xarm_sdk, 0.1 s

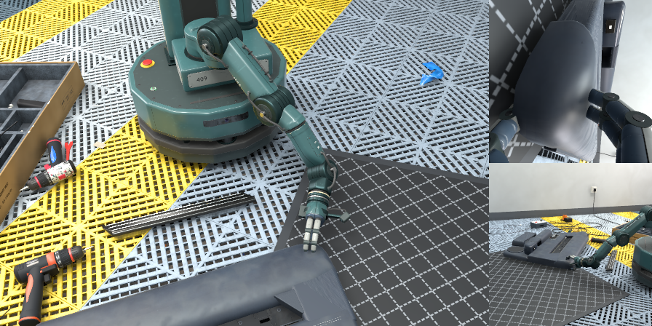R 687 106 68, 83 -47 -30, 26 -15 95, 57, tips 0 -51 121, 10 22 123, -10 20 124. Camera 1349 -188 1049, -72 15 -68, 26 96 -6
arm.set_servo_cartesian([686.5, 105.7, 67.6, 107.5, 0.0, 60.3])
arm.set_gripper_position(459)
arm.move_thumb(0.0, -50.8, 121.5)
arm.move_index(9.7, 21.8, 123.3)
arm.move_middle(-9.7, 19.8, 123.7)

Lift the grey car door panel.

arm.set_servo_cartesian([687.6, 105.8, 68.1, 108.1, 0.1, 60.3])
arm.set_gripper_position(299)
arm.move_thumb(0.0, -4.2, 112.5)
arm.move_index(9.7, -7.5, 110.3)
arm.move_middle(-9.7, -8.5, 109.7)
